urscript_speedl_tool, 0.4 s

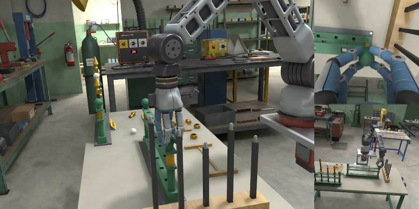R 18 305 745, 0 100 0, 30 0 -95, 11, tips 19 -14 145, 18 13 146, -18 13 146, -18 -13 146. Base. Camera 505, -1 26 96, 100 5 0

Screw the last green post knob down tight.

speedl(in_tool([0.000, 0.001, 0.001, 0.00, -0.01, 2.05]), a=5)
rq_move(255)
set_thumb([0.000, 0.003, 0.000])
set_index([0.000, -0.002, -0.001])
set_middle([0.000, -0.004, -0.001])
set_ring([0.000, 0.003, -0.001])
set_base([0.000, 0.000, 0.000])
